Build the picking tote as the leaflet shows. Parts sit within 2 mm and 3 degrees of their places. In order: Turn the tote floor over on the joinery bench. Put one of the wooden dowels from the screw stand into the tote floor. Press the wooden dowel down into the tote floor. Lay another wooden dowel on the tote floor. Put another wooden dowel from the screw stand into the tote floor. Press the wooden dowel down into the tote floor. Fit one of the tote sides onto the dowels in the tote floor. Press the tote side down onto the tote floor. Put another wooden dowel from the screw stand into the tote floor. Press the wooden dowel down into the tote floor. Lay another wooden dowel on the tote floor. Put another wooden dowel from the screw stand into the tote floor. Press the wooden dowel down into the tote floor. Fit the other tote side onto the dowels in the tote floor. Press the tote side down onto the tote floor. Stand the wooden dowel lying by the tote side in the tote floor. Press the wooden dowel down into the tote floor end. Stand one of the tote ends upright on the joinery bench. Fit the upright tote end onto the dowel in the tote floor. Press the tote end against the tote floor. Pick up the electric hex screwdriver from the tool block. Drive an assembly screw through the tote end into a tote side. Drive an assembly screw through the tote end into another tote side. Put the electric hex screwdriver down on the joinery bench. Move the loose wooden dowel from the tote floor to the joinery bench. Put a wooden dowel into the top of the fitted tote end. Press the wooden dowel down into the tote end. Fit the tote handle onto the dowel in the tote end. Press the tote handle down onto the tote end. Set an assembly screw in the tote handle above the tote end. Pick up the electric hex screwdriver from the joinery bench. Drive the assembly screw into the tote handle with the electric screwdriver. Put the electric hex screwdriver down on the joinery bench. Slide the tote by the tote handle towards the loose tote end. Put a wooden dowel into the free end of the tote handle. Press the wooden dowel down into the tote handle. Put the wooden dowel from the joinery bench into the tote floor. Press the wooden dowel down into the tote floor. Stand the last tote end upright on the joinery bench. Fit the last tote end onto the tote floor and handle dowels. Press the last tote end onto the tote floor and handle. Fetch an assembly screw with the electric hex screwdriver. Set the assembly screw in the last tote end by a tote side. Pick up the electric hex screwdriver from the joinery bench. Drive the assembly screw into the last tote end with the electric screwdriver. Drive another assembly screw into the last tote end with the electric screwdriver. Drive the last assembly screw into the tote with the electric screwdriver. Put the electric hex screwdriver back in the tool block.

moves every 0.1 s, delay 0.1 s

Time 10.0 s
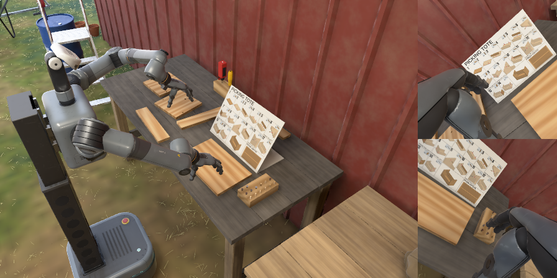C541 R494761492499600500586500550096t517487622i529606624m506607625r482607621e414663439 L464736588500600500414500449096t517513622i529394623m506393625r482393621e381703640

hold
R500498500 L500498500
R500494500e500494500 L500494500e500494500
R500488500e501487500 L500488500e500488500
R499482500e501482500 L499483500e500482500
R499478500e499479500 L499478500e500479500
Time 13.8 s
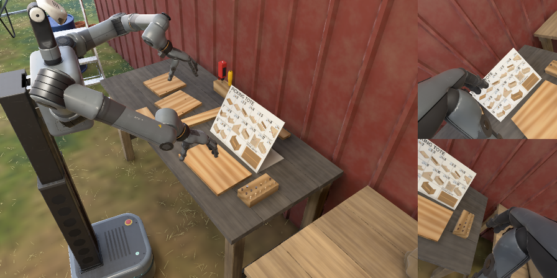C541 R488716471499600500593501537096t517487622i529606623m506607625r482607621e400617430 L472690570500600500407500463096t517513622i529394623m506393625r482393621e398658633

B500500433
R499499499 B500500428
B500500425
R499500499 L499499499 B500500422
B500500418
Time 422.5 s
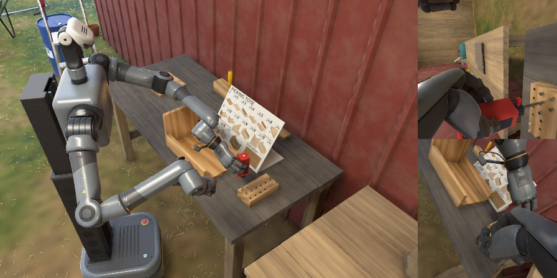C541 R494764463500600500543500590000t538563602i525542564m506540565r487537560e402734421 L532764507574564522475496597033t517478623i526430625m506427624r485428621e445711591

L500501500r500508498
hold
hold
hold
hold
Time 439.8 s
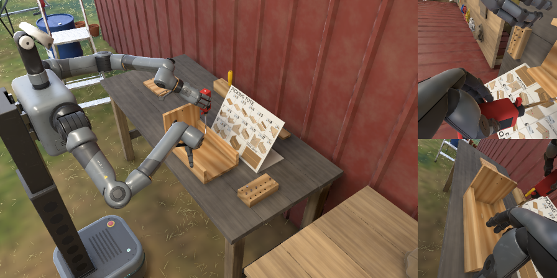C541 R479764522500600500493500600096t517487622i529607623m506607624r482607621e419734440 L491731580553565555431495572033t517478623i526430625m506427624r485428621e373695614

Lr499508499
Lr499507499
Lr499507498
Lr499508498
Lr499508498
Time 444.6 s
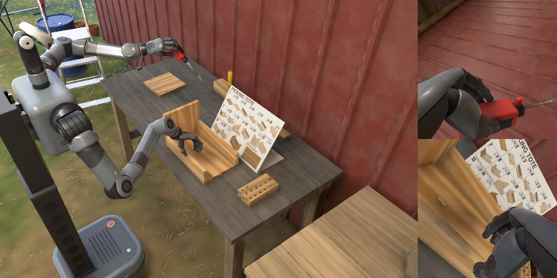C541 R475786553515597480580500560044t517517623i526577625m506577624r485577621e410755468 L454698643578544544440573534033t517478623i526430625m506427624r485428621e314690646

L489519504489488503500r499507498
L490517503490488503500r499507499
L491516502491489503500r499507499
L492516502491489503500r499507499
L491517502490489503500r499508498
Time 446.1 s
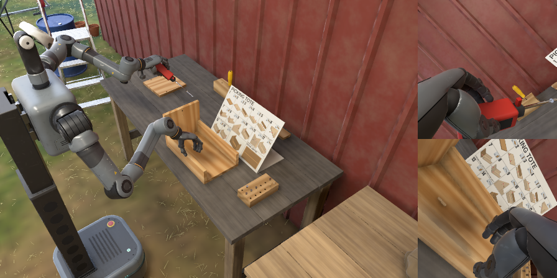C541 R475786553515597480580500561044t517517623i526577625m506577624r485577621e410755468 L437729650536583543435555449033t517478623i526430625m506427624r485428621e318689645

L491516504490489502500r499508498
L490517504490489503500r499508498e506501500
L490517504489488504500r499508498
L490516504489488504500r499507499
L490515503490488504500r499507499
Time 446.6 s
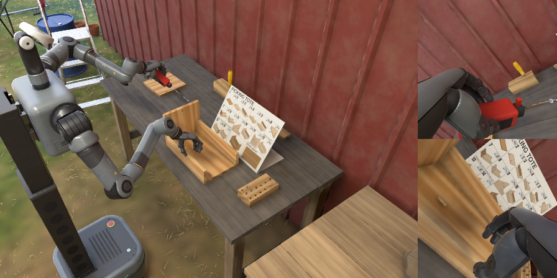C541 R475786553515597480580500561044t517517623i526577625m506577624r485577621e410756468 L431739652523592531446539426033t517478623i526430625m506427624r485428621e320691645

L490514503492488505500r499507498
L491513502492489506500r499508498
L491512502492490506500r499508498
L492511501493490506500r498507499
L492509501494490507500r498507499
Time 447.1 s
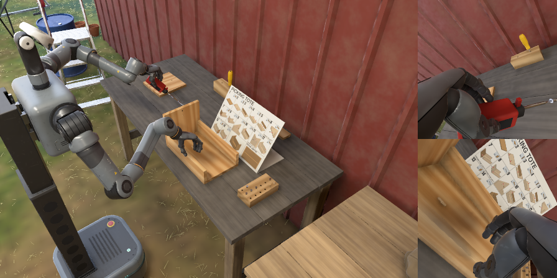C541 R475786553516597480580500561044t517517623i526577625m506577624r485577621e410756468 L426748654509598518461520410033t517478623i526430625m506427624r485428621e324693645

L492508500495491507500r498507499
L493507499496492507500r499508498
L493506499496492508500r499508498e513499497
L493505499496493509500r499508498e514494497
L494504498497493509500r498507499e514493497
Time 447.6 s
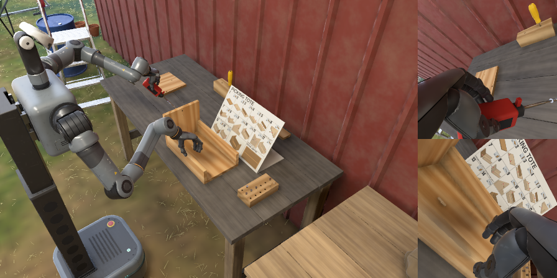C541 R475786553515597480580500561044t517517623i526577625m506577624r485577621e410755468 L421753653493599508475506403033t517478623i526430625m506427624r485428621e329695644

L494503497497494509500r498507499
L495500497498494510500r498507499
L495499497499495510500r498508498
L496499495499496511500r499508498
L496498495500496511500r498508498
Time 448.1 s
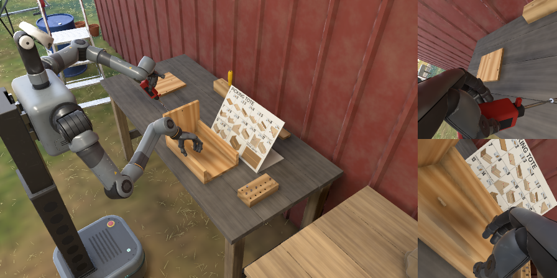C541 R475786553515597480580500561044t517517623i526577625m506577624r485577621e410755468 L418755652474597501486497401033t517478623i526430625m506427624r485428621e337693642

L496498494500496512500r498508498
L495497494500497514500r498507498e519493492
Re499501501 L496495493500497514500t507449474r498507499e522486490
L496494492501497515500r498507499e523486488
L496494492501497515500r498507499e524486487
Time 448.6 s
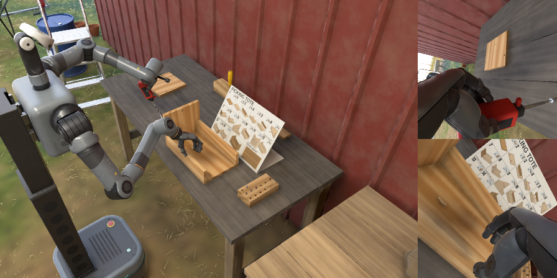C541 R475786553515597480580500561044t517517623i526577625m506577624r485577621e410756469 L414754649452588498494494400033t517478623i526430625m506427624r485428621e347691638

L495497493501497515500r498508498e522489487
L495496494501497515500r498508498e522489484
L495496493500497515500r498508498e525486481
L496496493500497514500r498507499e523486480
L498497496501498508500r498507499e515490486
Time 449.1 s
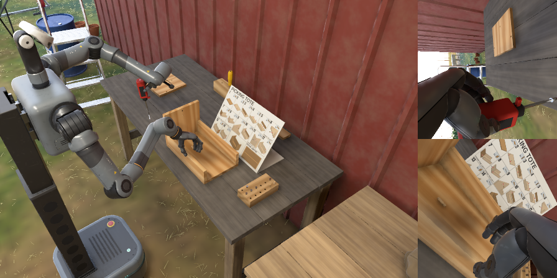C541 R475786554516597480580500561044t517517623i526577625m506577624r485577621e410755469 L411752645429570495501494400033t517478623i526430625m506427624r485428621e360684629

Lr498507499
L499499500r498508498
Lr498508498
Lr498508498
Lr498508498
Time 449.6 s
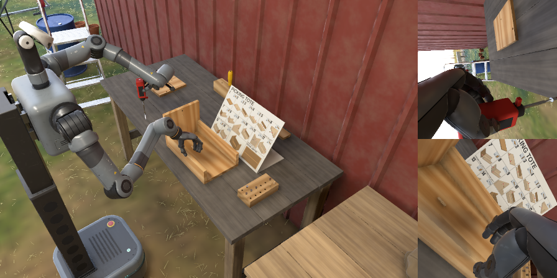C541 R475786553516597480580500561044t517517623i526577625m506577624r485577621e410755469 L410751644424565494504495400033t517478623i526430625m506427624r485428621e363681626

L501499499500500501500r498507498
Lr498507498
Lr498507499
Lr498507499
Lr498507499
Lr498508498
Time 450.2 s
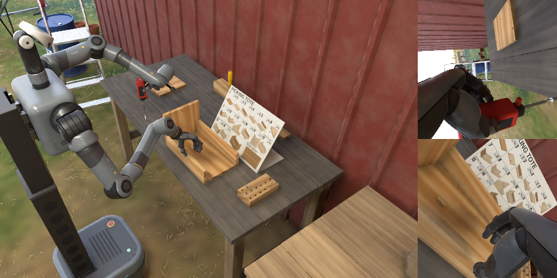C541 R475786553515597480580500561044t517517623i526577625m506577624r485577621e410755469 L410751644424565494504495400033t517478623i526430625m506427624r485428621e364682625

R501504498 Lr498508498
R504511494 Lr498508498
R505516492 Lr498507498
R505517493500501501500 Lr498507498
R504515494 Lr498507499
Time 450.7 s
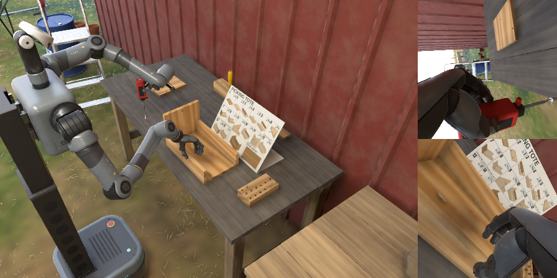C541 R476791552515597480580500560044t517517623i526577625m506577624r485577621e409755467 L410751644424565494504495400033t517478623i526430625m506427624r485428621e364682626

R502515495 Lr498507499
R502515496 Lr498507499
R502515497 Lr498508498
R501511498 Lr498508498
R500505499 Lr498508498
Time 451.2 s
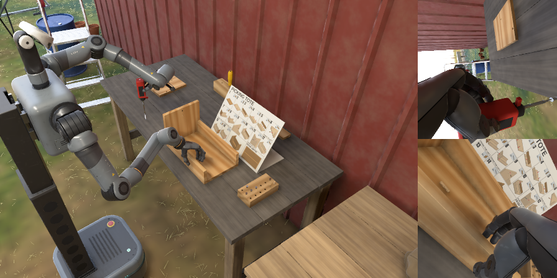C541 R478799549514597479580501560044t517517623i526577625m506577624r485577621e408756466 L410751644424565494504495400033t517478623i526430625m506427624r485428621e364682626

Lr498507498
Lr498507498
Rt500505500i500495500m500495500r500495500 Lr498507499
Lr498507499
R500500499t500505500i500495500m500495500r500495500 Lr498507499
Rt500504500i500495500m500495500r500495500 Lr498508498
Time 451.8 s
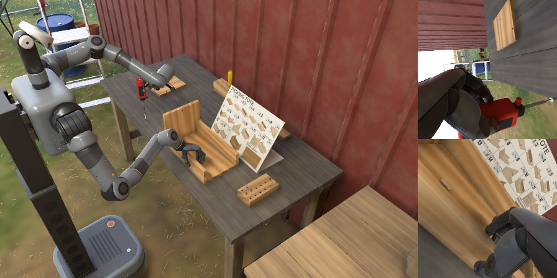C541 R478800549514597479580501560037t517520624i526573625m506574624r485574621e407756466 L410751644424565494504495400033t517478623i526430625m506427624r485428621e364682626

Rt500504500i500495500m500495500r500495500 Lr498508498
Rt500504500i500495500m500495500r500495500 Lr498508498
Rt500504500i500495500m500495500r500494500 Lr498507498
Rt500504500i500495500m500495500r500495500 Li498529488r498507498
Rt500504500i500495500m500495500r500494500 Lr498507499
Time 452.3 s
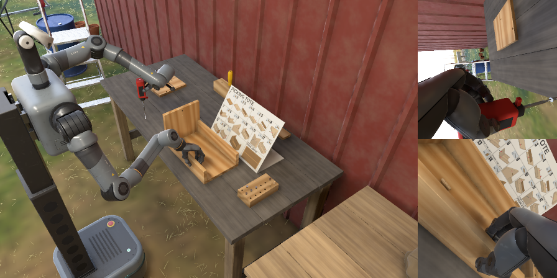C541 R478800549514597479580501560024t517526624i525566625m506566624r486566621e407756466 L410751644424565494504495400033t517478623i526430625m506427624r485428621e364682626

Rt500504500i500495500m500495500r500494500 Lr498507499
Rt500504500i500499500m500499500r500499500 Li498529489r498507499
Rt500505500i500501500m500501500 Lr498508498
Rt501510498i499493498m500496499r500497499 Lr498508498
Rt503529488i498480493m500489496r500494498 Lr498508498
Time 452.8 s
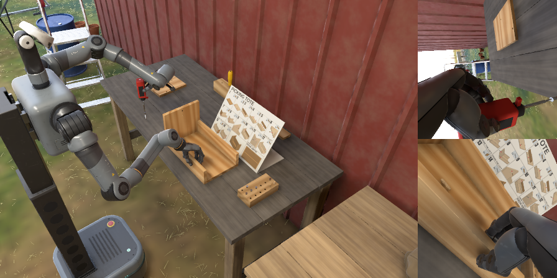C541 R478800549514597479580501560016t517530624i525563625m506563625r486562622e407756466 L410751644424565494504495400033t517478623i526430625m506427624r485428621e364682626

Rt507544474i498470486m500483492r501491497 Lr498507498
Rt508548468i497468483m500483491r501490496 Lr498507498
Rt508549468i497468483m500482491 Lr498507499
Lr498507499
Lr498507499
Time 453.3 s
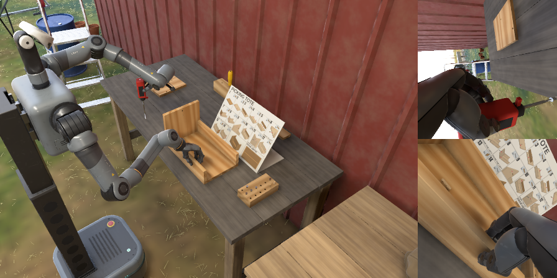C541 R478801549514597480580501560011t516533623i525560625m506561624r486561621e407756466 L410751644424565494504495400033t517478623i526430625m506427624r485428621e364682626

Lr498508498
Lr498508498
Lr498508498
Lr498507498
L499498500497501497500r498507498
L498498502493503492500r498507499e484487512
L496498503490504488500r498507499
L495497503489504487500r498507499
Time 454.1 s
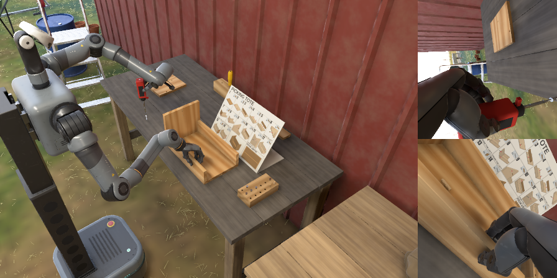C541 R478801549514597480580501560011t516533623i525560625m506561624r486561621e407756466 L410751644428569493501490400033t517478623i526430625m506427624r485428621e361679628

L496497503489504486500r498508498e471489518
L497498504489504486500r498508498e470489516
L497499503489505487500r498508498
L496500503489505487500r498507498
L496503504489504487500r498507498
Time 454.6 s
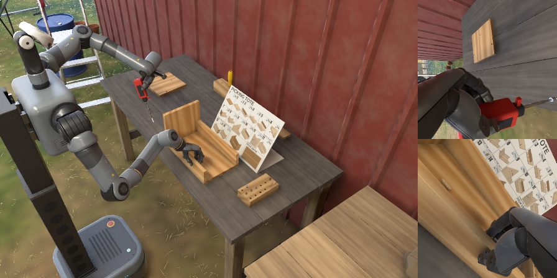C541 R478801549514597480580501560011t516533623i525560625m506561624r486561621e407756466 L409751645447583482487472405033t517478623i526430625m506427624r485429621e345673637

L496505504489504487500r498507499
L496508503489504486500r498507499
Rt510548469 L496511504489504486500r498507499
L496515504489505487500r498508498
L496518504489505487500r498508498
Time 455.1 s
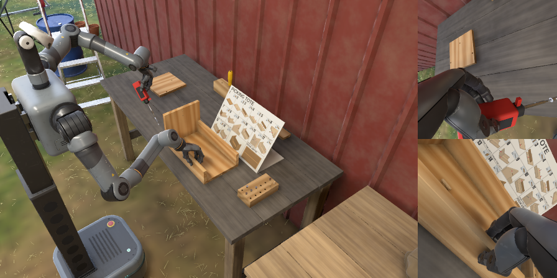C541 R478801549514597480580501560011t516533623i525560625m506561624r486561621e407756466 L408755647467589468471458414033t517478623i526430625m506427624r485428621e328675643

L497521503489504486500r498508498
L497524504489504486500r498507499e479510503
L496527504489504487500r498507499e484510502
L496530504489504487500r498507499
L496533504489504486500r498508498
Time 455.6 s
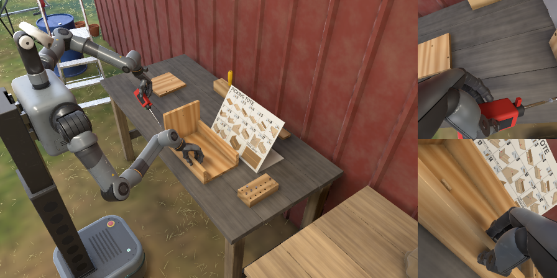C541 R478801549514597480580501560011t517533623i525560625m506561624r486561621e407756466 L407768648486587452452452427033t517478623i526430625m506427624r485428621e316681645

L496535504489504486500r498508498
L497536504489505487500r498508498
L497537503488505487500r498507499
L497536503488504486500r498507499
L497536503489504486500r498507499
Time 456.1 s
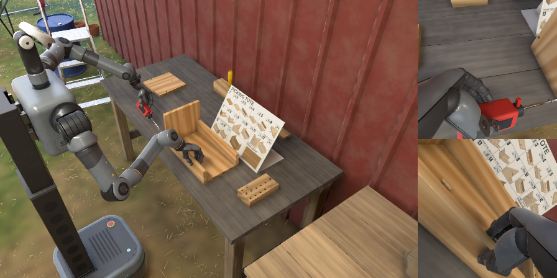C541 R478801549514597480580501560011t517533623i525560625m506561624r486560621e407756466 L406787650502576435433453442033t517478623i526430625m506427624r485429621e312694645

L498528502492503489500t506450474i498526489r498508498
L499513501r498508498
L500501500r498508498
L500498499500500500500r498507499
Li498526490r498507499
